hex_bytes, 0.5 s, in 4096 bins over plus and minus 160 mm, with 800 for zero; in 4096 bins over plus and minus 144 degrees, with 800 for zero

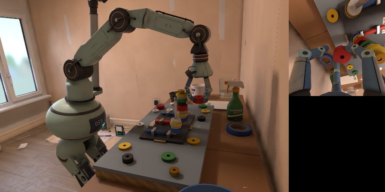R 220 224 767, 1 100 1, -27 -1 96, 51, tips 0 -33 146, 29 17 147, -30 17 147. Base. Camera 1196, -2 25 97, 100 8 0

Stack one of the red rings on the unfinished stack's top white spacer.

CBB6EB523800802901BE88008008007E77F47EF8177F57FC800800800
